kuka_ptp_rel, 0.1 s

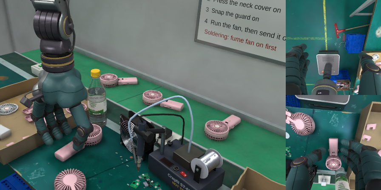R joints 60 30 -13 132 -8 -1 -68, 172 -601 65, 0 0 -100, 99 11 0, 58, tips 0 -45 232, 37 41 235, 0 42 235, -37 42 235. L joints -27 56 -4 76 -17 58 125, 743 -121 304, 0 0 -100, 0 -100 0, 202, tips 0 120 232, 37 -117 234, 0 -117 234, -37 -117 234. Torso joints 181. Camera -464 -213 607, 57 -66 -48, -75 -67 3

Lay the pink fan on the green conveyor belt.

R: GRIP(57.6)
